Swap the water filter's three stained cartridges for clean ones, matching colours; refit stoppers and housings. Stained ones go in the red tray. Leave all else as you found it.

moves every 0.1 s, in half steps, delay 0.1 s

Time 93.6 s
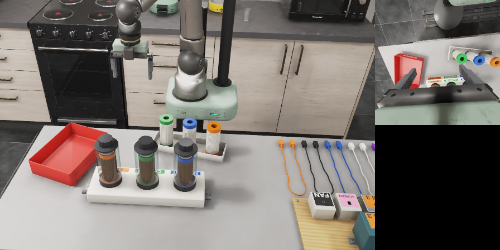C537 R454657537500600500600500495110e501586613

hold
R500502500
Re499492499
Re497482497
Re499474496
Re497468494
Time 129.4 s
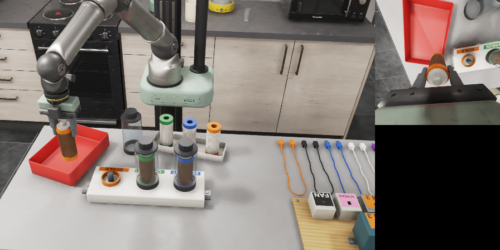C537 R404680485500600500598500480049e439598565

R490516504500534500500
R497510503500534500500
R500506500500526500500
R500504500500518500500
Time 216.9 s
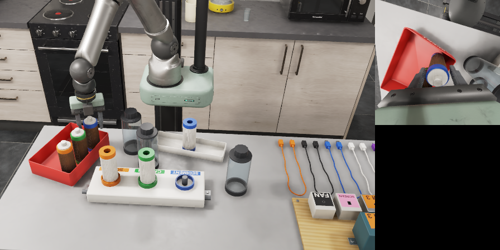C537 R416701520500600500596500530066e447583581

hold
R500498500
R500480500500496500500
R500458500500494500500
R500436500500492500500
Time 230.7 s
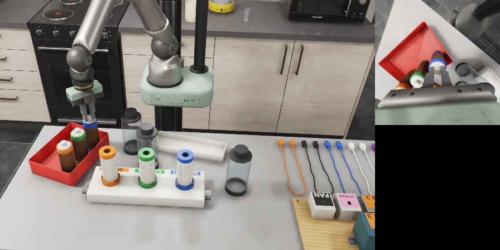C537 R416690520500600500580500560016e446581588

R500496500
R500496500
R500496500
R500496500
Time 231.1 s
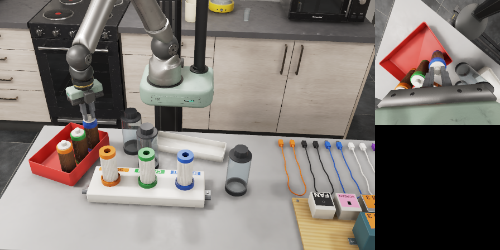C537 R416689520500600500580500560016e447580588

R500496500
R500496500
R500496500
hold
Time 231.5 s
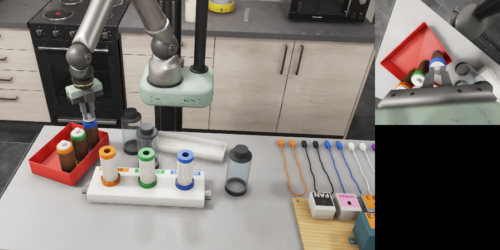C537 R416688520500600500580500560016e447580589

R500498500
hold
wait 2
R506480497500496500500
R516460490500492500500
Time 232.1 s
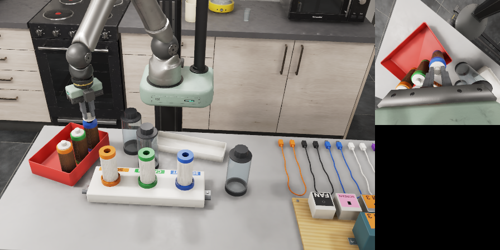C537 R416688520500600500580500560016e447580589

R540454475499492501500
R565456458500492500500
R581464448500492500500
R585476444500492500500
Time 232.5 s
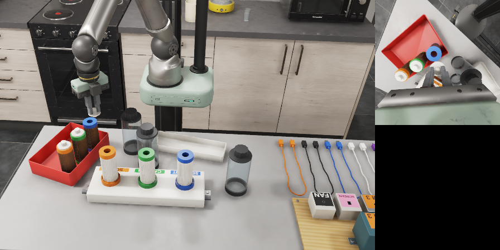C537 R424678514500600500576500565016e452578590

R588484444500492500500e509506475
R591488441500492500500
R591492441499492499500
R591496441499492499500
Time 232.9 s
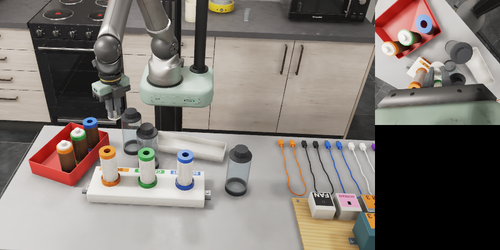C537 R447674500500600500571500570016e456580582

R591496441500492500500
R591496441500492500500
R591498441500492500500
R589500442500492500500
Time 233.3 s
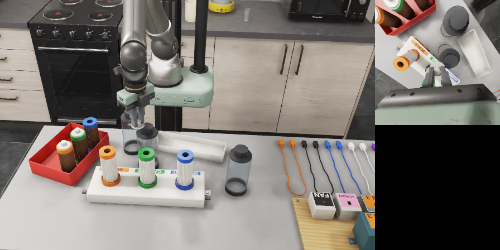C537 R465673489500600500567500574016e459584574

R589500442499492499500
R591500441499492499500
R587502442500492500500
R581506448500492500500
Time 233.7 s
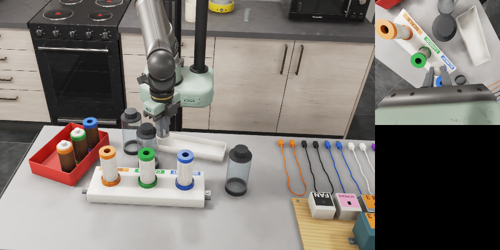C537 R488673475500600500562500578016e468593558

R562510461500492500500
R541512473499492499500
R518514487499492499500
R504512496500494500500
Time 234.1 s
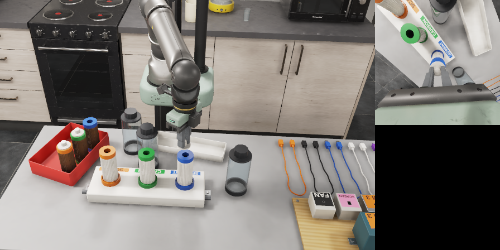C537 R501675468500600500557499582016e473600552

R500508500500494500500
R500506500
hold
hold
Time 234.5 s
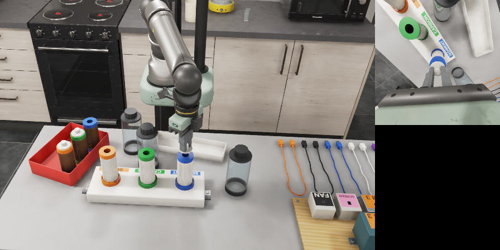C537 R501677467500600500554500584016e473600551

hold
R499508501
R500516503
R499520501
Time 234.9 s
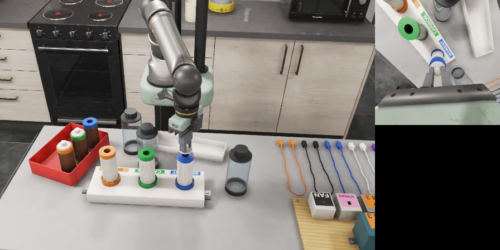C537 R501679468500600500554500584016e472600551

R500522500
R500522500
R500526500
R500532500
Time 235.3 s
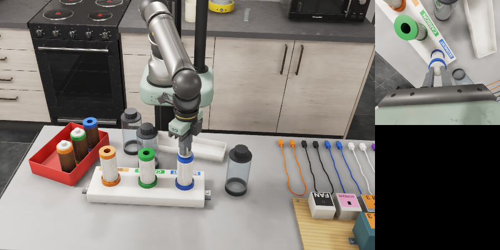C537 R501681468500600500554500584016e472601551

R500534500
hold
hold
R499524501
R499516501
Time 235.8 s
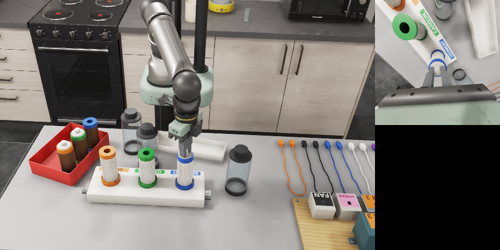C537 R501682468500600499554500584016e472601550

R499510501
R499506501
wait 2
R500506500501500501510
hold
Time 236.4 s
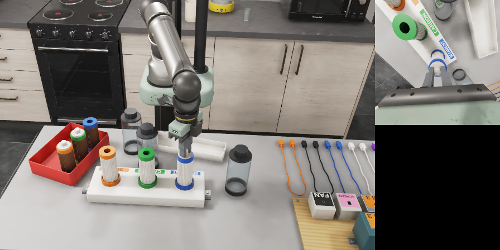C537 R501682468500600500554500584016e472601551

hold
hold
R500494503500494500500
R500474503500484500500
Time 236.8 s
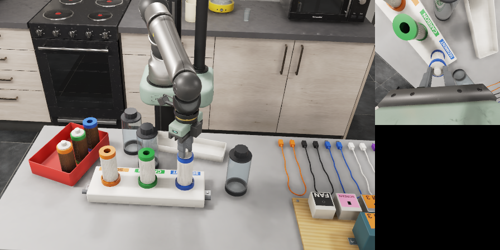C537 R501682468500600500554500584026e472601551

R507456501500478500500
R521454502500476500500
R547462504500474500500
R578472507500474500500
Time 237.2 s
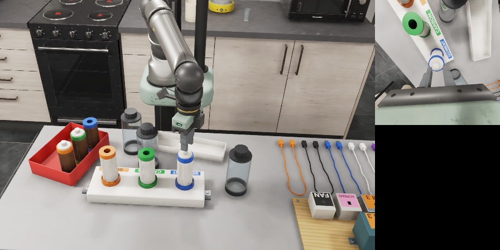C537 R504674468500600500539500592026e474599552

R598484510500476500500
R605494512500476500500
R605500512500476500500
R605506512500476500500e545528480
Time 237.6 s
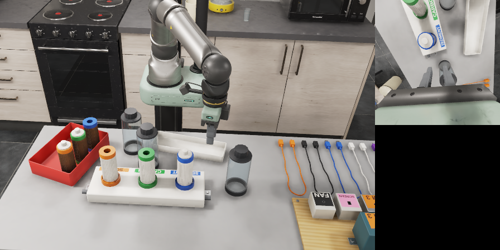C537 R525670471500600500520500598026e484602550

R588514509500476500500e538528482
R561520507500476500500
R535522504500476500500
R516518501501476499500
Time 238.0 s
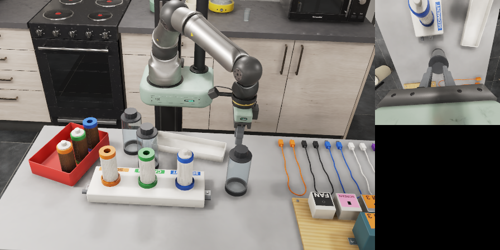C537 R543674474500600500501500600026e491607547

R504512499501480499500
R500506500500486500500
R500504500
R500502500500498500500
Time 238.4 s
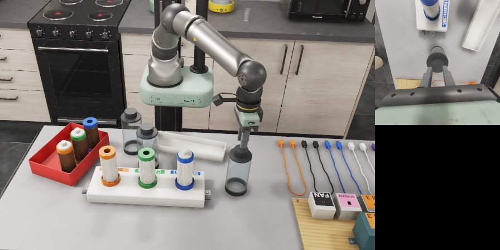C537 R544676474500600500488500599026e491608546

hold
hold
R500500500500500500530
hold
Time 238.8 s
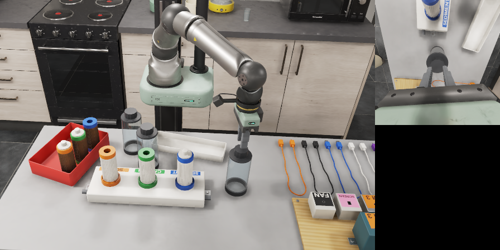C537 R544676473500600500487500599047e491608546

hold
hold
R500506500
R499518499
R499528499
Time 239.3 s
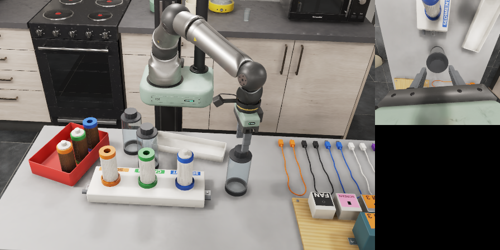C537 R544677473500600500487500599056e491608546

R500536500
R499534501
R499524499
R500514500
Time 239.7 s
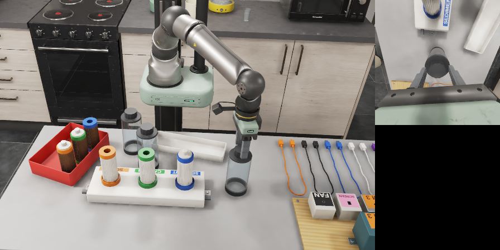C537 R544684473500600500487500599056e491610545

hold
hold
hold
R500500500499500499460
R500500500499500499460
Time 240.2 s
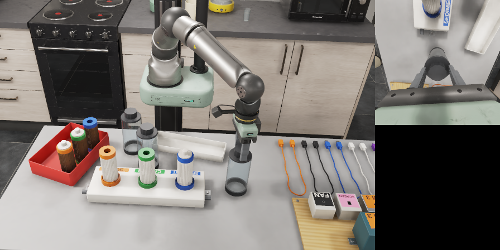C537 R544686473500600500487500599056e490610545

R500500500500500500460
R500500500500500500490
R500490500500492500490
R500470500500478500490
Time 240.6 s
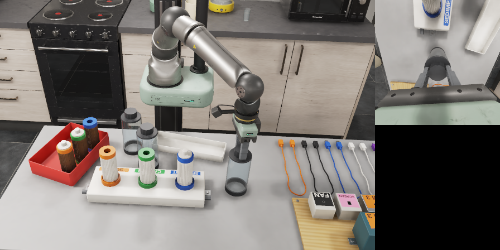C537 R544686473500600500487500599042e490610545

R497446500500470500500
R492422500500466500500
R483406497500466500500
R475402497500466500500
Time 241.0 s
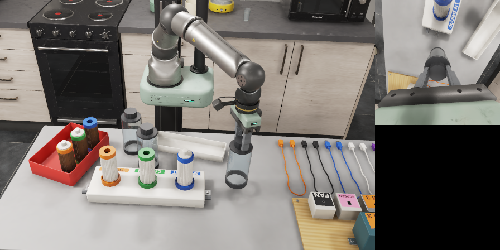C537 R543675473500600500467500594042e489607546

R462406496500466500500
R451410493500466500500
R441418491500468500500
R432426491500468500500
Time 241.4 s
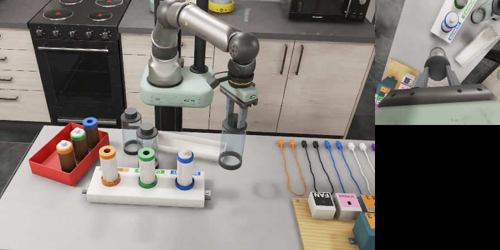C537 R533651472500600500440500580042e486603549

R424434491500466500500
R415442491500466500500
R414456490500466500500
R415474488500466500500
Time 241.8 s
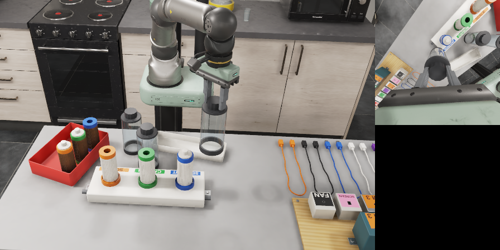C537 R515637469501600500422500562042e479602549

R429506491500468500500
R449544494499468501500
R472572497499466501500e450496507
R490592499500466500500
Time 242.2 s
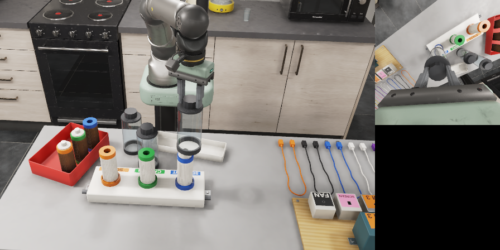C537 R501642467500600499408500540042e469601551

R497598500500466500500
R501594501500466500500
R501578501500466500500
R500558500500466500500
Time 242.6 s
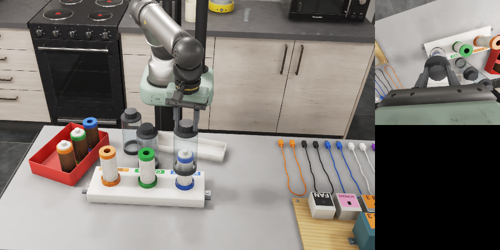C537 R501661467500600500402500518042e464603550

R500536500500468500500
R500520500500468500500
R501510501501472499500
R500506500501482499500
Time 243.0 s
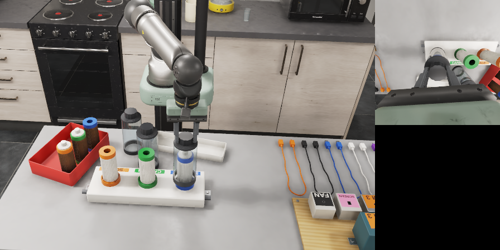C537 R501671467500600500401500489042e461606548

R500502500500492500500
hold
hold
hold
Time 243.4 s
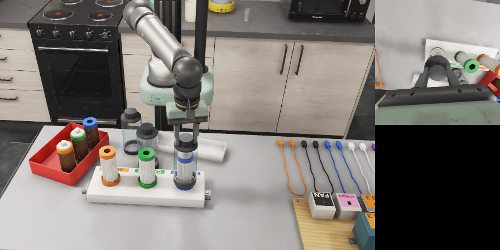C537 R501671467500600500401500483042e460606548

R499502501500490500500
R499506501500480500500
R499510501500478500500
R500510500500480500500
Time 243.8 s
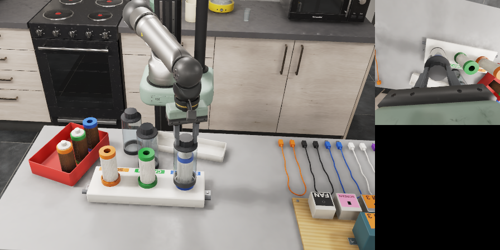C537 R501672467500600500404500473042e459606548

R501506501500486500500
R501506501500490500500
hold
hold
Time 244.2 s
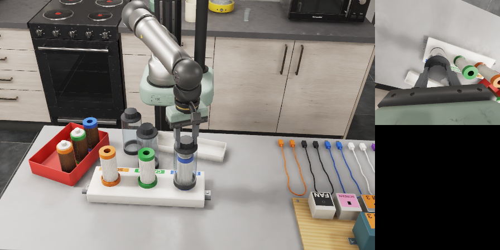C537 R501673467500600500406500465042e459607548

R499504501500526500500
R499504501500558500500
R499504501500584500500
R499504501500602500500
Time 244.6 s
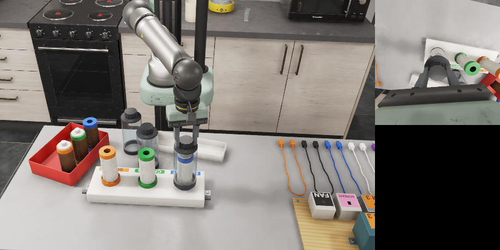C537 R501673467500600500400500493042e461605549

R499504501500608500500e516490504
R499504501500610500500
R500504500500610500500
R500504500500610500500
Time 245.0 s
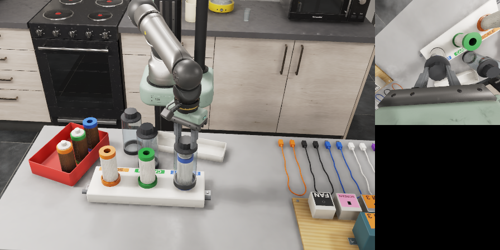C537 R501673467500600500427500568042e465603550

R500504500500610500500
R500504500500610500500
R500504500500610500500
R500502500500608500500
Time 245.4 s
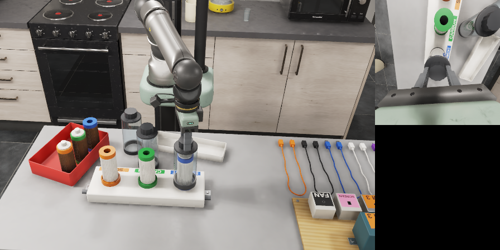C537 R501674468500600500502500600042e471600552

R500502500500608500500
R500502500500608500500
R499502499500608500500
R500502497500608500500
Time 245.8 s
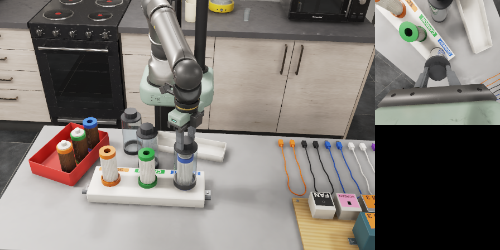C537 R501674468500600500576500565042e476598553

R500502497500608500500
R499502499500608500500e516496501
R499502499500608500500
R499500499500608500500
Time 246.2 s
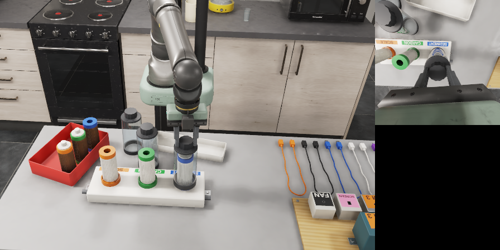C537 R501674468500600500599500488042e481597554

R499500499500608500500
R499500499500608500500
R497500497500608500500
R497500497500608500500
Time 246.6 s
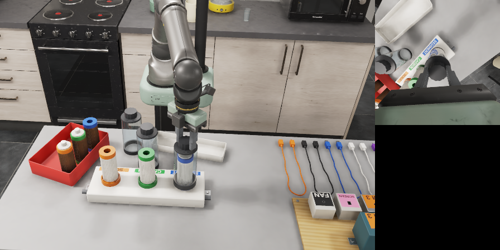C537 R501674468500600500558500418042e486597555

R497500500500608500500
R497500500500608500500
R497500500500608500500
R497500500500608500500
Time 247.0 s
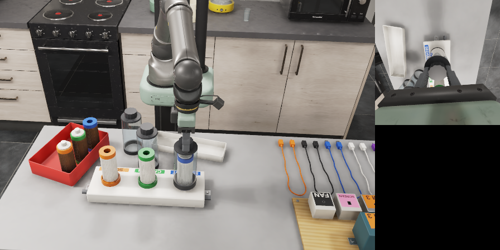C537 R501674468500600500478500402042e491597556

R497498500500608500500
R497498500500606500500
R497498500500596500500
R497498500500580500500
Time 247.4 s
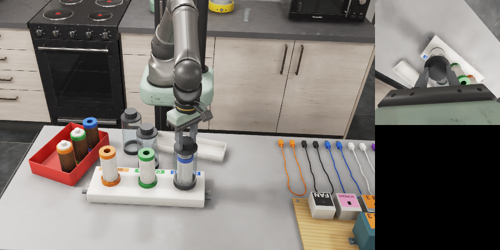C537 R501674467500600500414500449042e496598556

R497498500500546500500
R497498500500516500500
hold
hold
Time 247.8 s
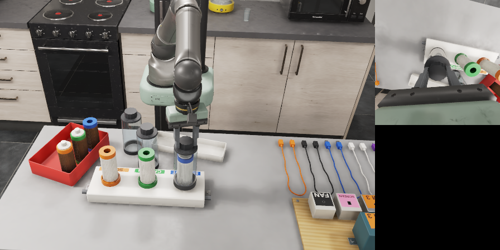C537 R501674467500600500403500477042e498598556

R497498500500498500513
hold
hold
hold
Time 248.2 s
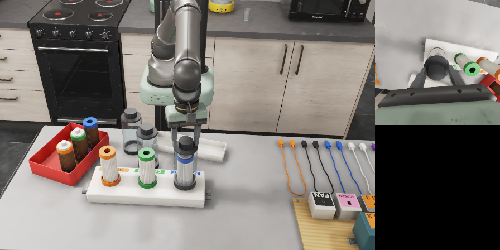C537 R500674467500600500403500477055e497598556

R501502501500494500500
R501502501500470500500
R500500500500442500500
R500500500500418500500
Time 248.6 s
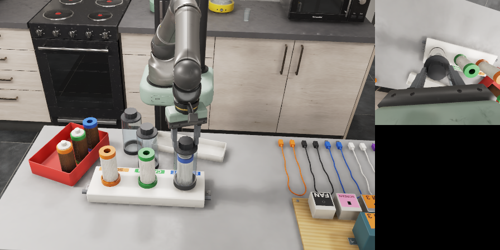C537 R501674468500600500408500461055e496598556

R500500500500400500500
R500500500500394500500e470496496
R500498500500392500500
R500498500500392500500
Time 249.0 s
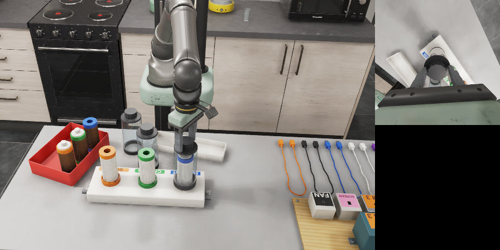C537 R501674468500600500460500408055e490597556

R500500500500392500500
R500502500500392500500
R500500500500392500500
R500500500500394500500
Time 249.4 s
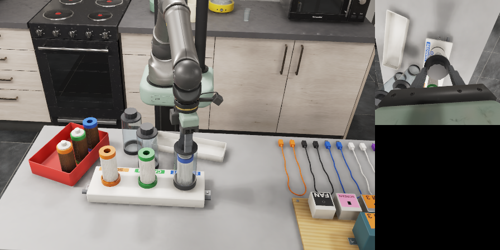C537 R501674468500600500532500405055e487597555

R500500500500394500500
R500502500501392501500
R500500500501392501500
R500500500500392500500
